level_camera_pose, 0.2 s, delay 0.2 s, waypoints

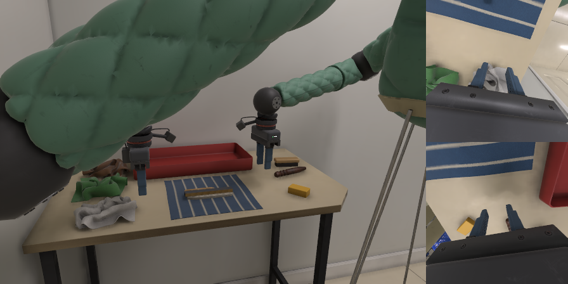R 170 347 942, -1 100 0, -36 0 93, 40. L -194 345 751, 0 100 0, 22 0 -98, 40. Base. Camera 417, 0 28 96, 100 0 0
R542587486499600500464500593040 L451586438500600500522500402040 B500500500

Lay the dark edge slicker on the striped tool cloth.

R551587491500600500467500594040 L451586438500600500522500403040
